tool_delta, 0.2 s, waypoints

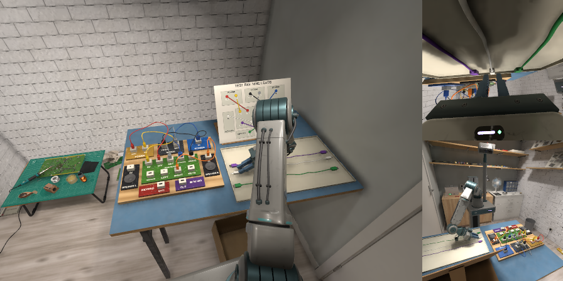R 134 716 582, -80 58 -15, 18 0 -98, 17. Base. Head -16 43. Camera 1550, 0 68 73, 100 0 0

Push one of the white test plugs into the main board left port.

R499500509499500499500
